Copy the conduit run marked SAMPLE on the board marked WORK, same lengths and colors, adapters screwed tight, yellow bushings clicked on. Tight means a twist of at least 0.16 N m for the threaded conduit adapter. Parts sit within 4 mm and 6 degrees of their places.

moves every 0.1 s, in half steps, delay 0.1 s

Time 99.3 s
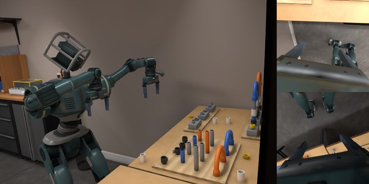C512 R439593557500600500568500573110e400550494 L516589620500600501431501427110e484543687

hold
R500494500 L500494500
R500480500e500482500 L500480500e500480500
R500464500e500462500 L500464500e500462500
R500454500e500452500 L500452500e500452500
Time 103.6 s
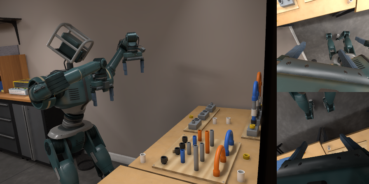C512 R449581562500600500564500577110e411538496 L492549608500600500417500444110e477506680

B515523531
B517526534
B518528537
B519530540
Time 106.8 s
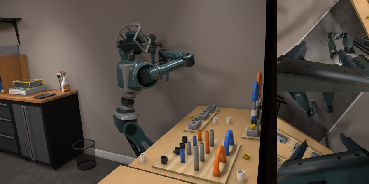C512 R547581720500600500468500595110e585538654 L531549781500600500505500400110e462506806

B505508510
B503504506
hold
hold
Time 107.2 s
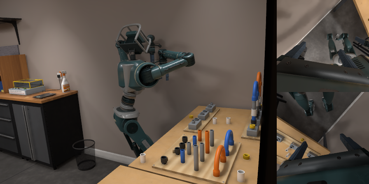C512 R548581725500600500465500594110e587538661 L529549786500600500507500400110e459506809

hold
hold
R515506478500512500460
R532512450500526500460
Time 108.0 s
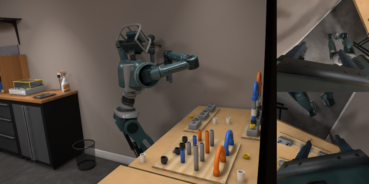C512 R558584708500600501488499599075e589542644 L529549786500600500507500400110e459506809

R552520400498530499500e476522375
R550522399498530499500e464520379
R546522398500532500500
R542522396500532500500
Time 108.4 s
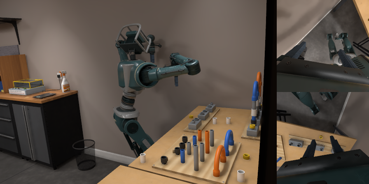C512 R569589687500600500511500599048e584547617 L529549786500600500507500400110e459506809

R541520396498532499500
R537520394497530501500
R533520393498530499500
R529522391498532499500
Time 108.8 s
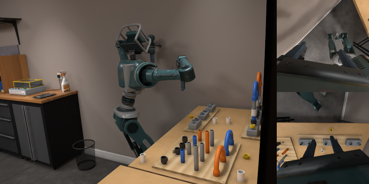C512 R577593665500600500533500594048e570553594 L529549786500600500507500400110e459506809

R525522392498532499500
R521520390498532499500
R518520389498532499500
R513520389500530500500
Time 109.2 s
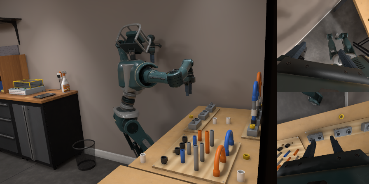C512 R582598642500600500554500584048e550557578 L529549786500600500507500400110e459506809

R507522389500530500500e406508466
R503522387498532499500e409508473
R497522387498532499500e415508482
R492520388498532499500e419504488
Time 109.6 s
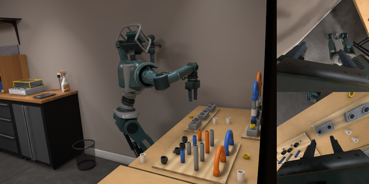C512 R584603619500600500572500570048e529559571 L529549785500600500507500400110e459506809

R487520390500532500500e424502492
R483522390500530500500e428504498 Le500498500
R476522392498530499500e428504502
R471522392498532499500e438500504
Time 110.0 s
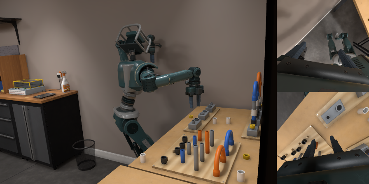C512 R581607595500600501586500552048e512560569 L529549785500600500507500400110e459506809

R466520394497532501500e440500507
R461520395497532501500e448502508
R456520397500530500500e451502509
R451522399500530500500e455506510
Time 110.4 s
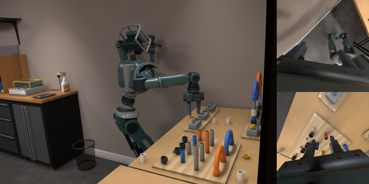C512 R574612573500600500595500530048e500560570 L529549786500600500507500400110e459506809

R448520402498532499500
R443522403498532499500
R438522405500532500500
R437520409500530500500e473504509
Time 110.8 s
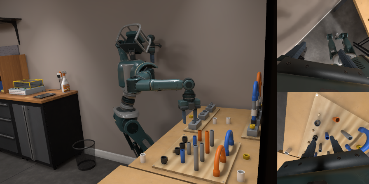C512 R563616552500600500600500508048e491561573 L529549786500600500507500400110e459506809

R434520410497530501500e480512507
R432520411497532501500
R428522416500532500500
R425522417500532500500
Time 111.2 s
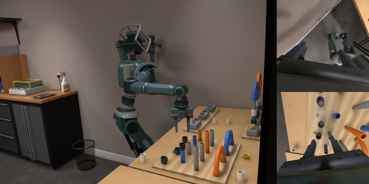C512 R549621533500600500599500485048e486562574 L529549785500600500507500400110e459506809

R424522419498530499500e495510502
R425524423497530501500e502518501
R429530434497532501500
R441534447500530500500
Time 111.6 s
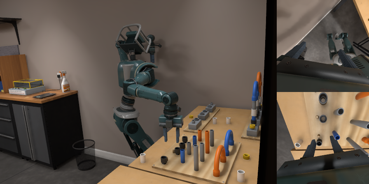C512 R533626516500600500593500463048e485564575 L529549785500600500507500400110e459506809

R462534466500526500500
R481526482497518501500
R495516492497510501500
hold
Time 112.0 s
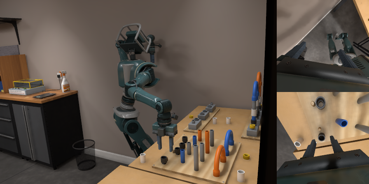C512 R526632510500600500585500448048e487567574 L529549785500600500507500400110e459505809

R500502500
hold
R500500500
hold
R500500500
R494504500
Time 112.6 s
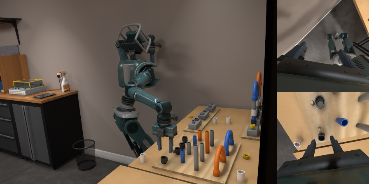C512 R526633509500600500585500447048e488567574 L529549786500600500507500400110e459505809

R488510498
R488516498
R492520499
R494528500
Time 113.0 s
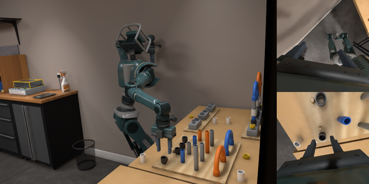C512 R524635509500600500585500447048e487568574 L529549786500600500507500400110e459505809

R498536499
R500538500
R502536501
R500526500
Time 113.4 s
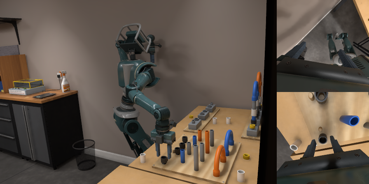C512 R523641509500600500585500447048e488571574 L529549785500600500507500400110e459505809

R500516500
R500506500
hold
hold
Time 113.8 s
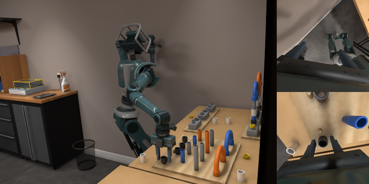C512 R523645509500600500585500447048e489573574 L529549785500600500507500400110e459505809

R500500500500500500460
R500500500500500500460
R500500500500500500460
R500500500500500500466
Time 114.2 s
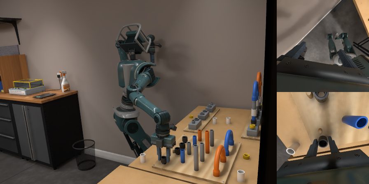C512 R523645509500600500585500447030e489573574 L529549786500600500507500400110e459505809

hold
hold
R501486503
R504458506e484486502
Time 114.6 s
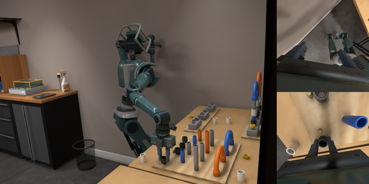C512 R523645509500600500585500447029e489573574 L529549786500600500507500400110e459505809

R515442527
R533446560
R548460585
R555476596
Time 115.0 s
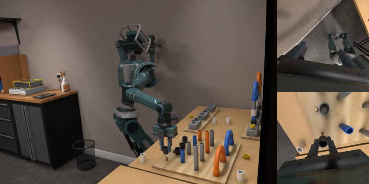C512 R528635518500600499585500447029e483569576 L529549785500600500507500400110e459506809

R558486600e473496513
R559490602503502499500e484502509
R559492602e492498503
R557492602e500500500
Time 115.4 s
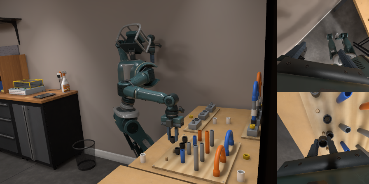C512 R540631539500600500585500447029e477566579 L529549785500600500507500400110e459505809

R559492602e508502497
R559492602e516498491
R559494602e522498487
R557492602e532504484
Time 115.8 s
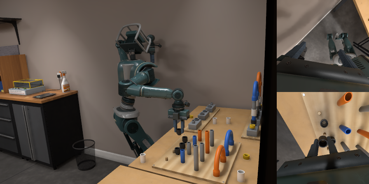C512 R551630560500600500585500447029e478566578 L529549786500600500507500400110e459505809

R558492600e544504481
R558494600e554502478
R559492602e563504477
R559492602501500498500e571502478
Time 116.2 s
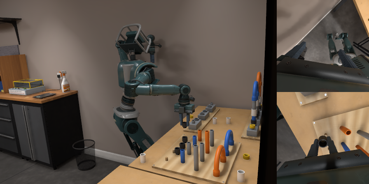C512 R563628581499600500585501447029e487566574 L529549785500600500507500400110e459506809

R558492600e583500481
R557492602e595496483
R557490602e605494489
R557492602
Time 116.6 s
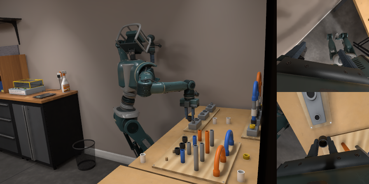C512 R575626603500600500585500447029e505566570 L529549785500600500507500400110e459505809

R558492600
R558492600
R558492600
R557492602
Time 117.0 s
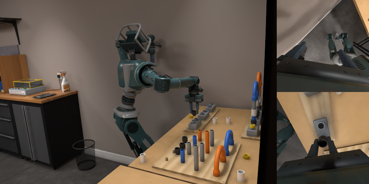C512 R587624624500600500585500447029e530562571 L529549785500600500507500400110e459505809

R555492601
R555492601
R558492600
R558492600
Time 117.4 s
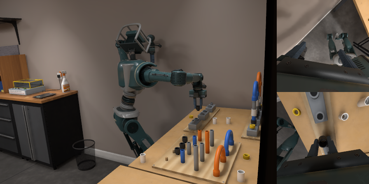C512 R599623646499600500585501447029e555557581 L529549785500600500507500400110e459505809

R555496596
R548504587
R537512566
R522518538
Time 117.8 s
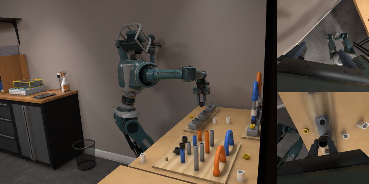C512 R609623665499600500585501447029e573555598 L529549786500600500507500400110e459505809

R511516517
R505512504
hold
hold
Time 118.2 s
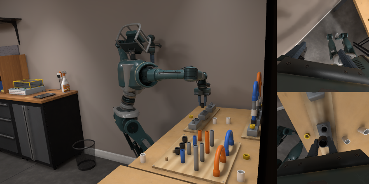C512 R612626668499600500585501447029e577556603 L529549785500600500507500400110e459505809

hold
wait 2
R510510508e506494511
R520520514
R524522516
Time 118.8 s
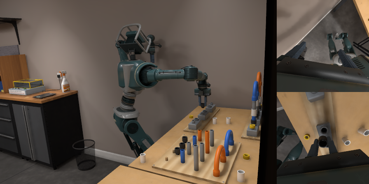C512 R613627669500600500585501447029e578555604 L529549785500600500507500400110e459506809

R520520514
R513516510
R507512505
R502514501
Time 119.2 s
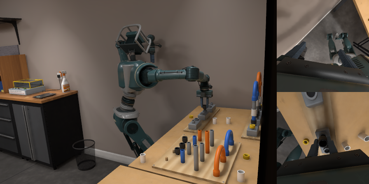C512 R617631672499600500585501447029e581556608 L529549785500600500507500400110e459506809

R500518500
R500514500
hold
hold
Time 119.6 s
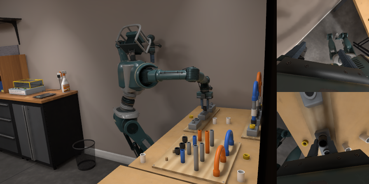C512 R617633672500600500585500447029e581558609 L529549785500600500507500400110e459506809

R498502499501540498500
R498502499501584498500
R498502499501604498500
R498502499501604498500
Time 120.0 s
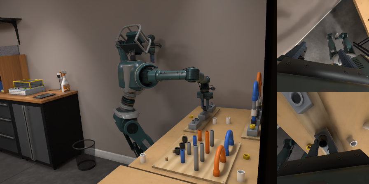C512 R617633672499600500559501419029e581558609 L529549786500600500507500400110e459506809

R498502499499604497500e500494500
R497502501499606497500
R497502501499606497500
R497502501498604499500
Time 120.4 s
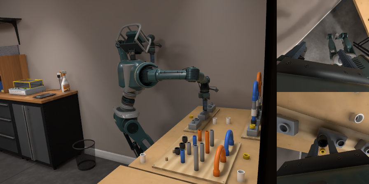C512 R617633672500600501487501401029e581558609 L529549785500600500507500400110e459506809

R497500501498604499500
R497498501498606499500e502496505
R497498501498606499500
R499496502498604499500
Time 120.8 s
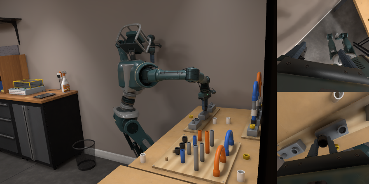C512 R617633672500600501423500436029e581558608 L529549785500600500507500400110e459506809

R499496502498604499500
R499494502498598499500e502494505
R499494502498564499500
hold
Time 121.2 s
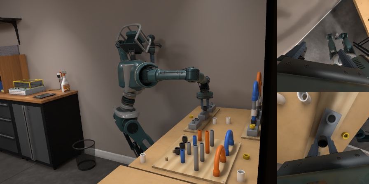C512 R617633672500600501400500501029e581558608 L529549785500600500507500400110e459506809

hold
hold
R500500500500500500500
hold
hold
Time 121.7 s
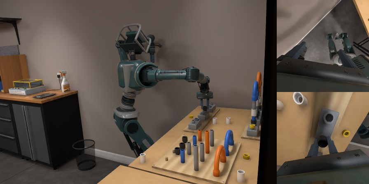C512 R617633672500600501400500506029e581558608 L529549785500600500507500400110e459506809

hold
R500500500500500500510
hold
hold
hold
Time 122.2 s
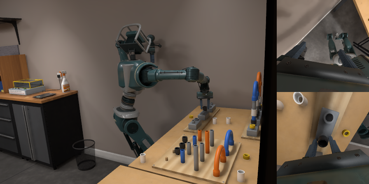C512 R617633672500600501400500506039e581558608 L529549786500600500507500400110e459506809

R500498500500484500500
R499496502498444499500
R499496502498410499500
R499498502499394502500
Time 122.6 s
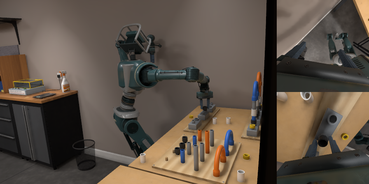C512 R617633672500600500402500480039e581558608 L529549785500600500507500400110e459506809

R500500500499392502500
R500500500500392500500e501496503
R500500500500392500500
R500500500500390500500
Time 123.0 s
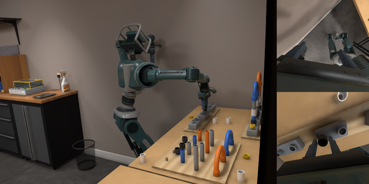C512 R617633672500600500445500417039e581558608 L529549785500600500507500400110e459506809

R500500500500390500500
R501500498500392500500
R500500500500392500500e499494502
R500500500499392502500
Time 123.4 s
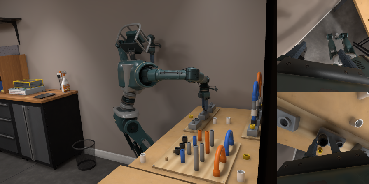C512 R617633672500600500520500402039e581558608 L529549786500600500507500400110e459505809

R500498500499392502500
R500500500499392502500
R500502500502392501500
R500500500502392501500
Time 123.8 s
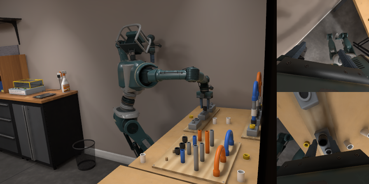C512 R617633672500600500584500445039e581558609 L529549785500600500507500400110e459506809

R500500500500392500500e501496503
R500500500500390500500
R500500500500390500500
R501500498500392500500
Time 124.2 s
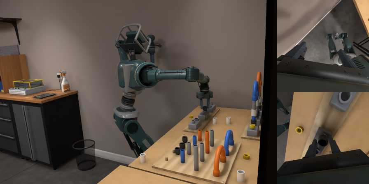C512 R617633672500600500598500521039e581557608 L529549786500600500507500400110e459506809

R500500500500392500500
R500500500499392502500e502496505
R500500500499392502500
R502500501500392500500
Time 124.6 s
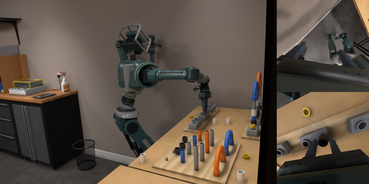C512 R617633672500600500554500584039e581558608 L529549785500600500507500400110e459506809

R500502500500392500500
R500500500500392500500
R500500500500392500500e500498500
R500500500500392500500
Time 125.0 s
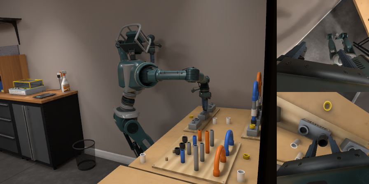C512 R617633672500600500479500598039e581558608 L529549786500600500507500400110e459506809

R500500500500406500500
R500500500500448500500
R500500500500484500500
hold
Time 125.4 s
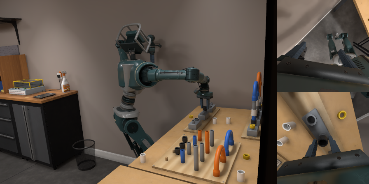C512 R617633672500600501433500574039e581558608 L529549786500600500507500400110e459505809

hold
R500500500500500500461
hold
hold
hold
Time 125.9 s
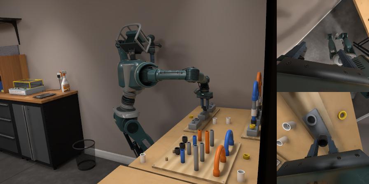C512 R617633672500600501432500574029e581558608 L529549786500600500507500400110e459505809

R500500500500516500500
R500500500500556500500
R500500500500592500500e501494503 Le500502500
R500500500500606500500
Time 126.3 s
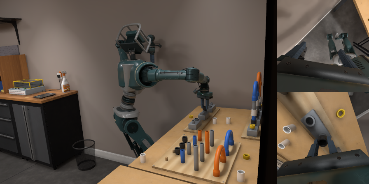C512 R617633672500600500446500584028e581558608 L529549786500600500507500400110e459505809

R500500500500608500500
R500500500500610500500
R500500500500610500500
R500500500500608500500e499494502
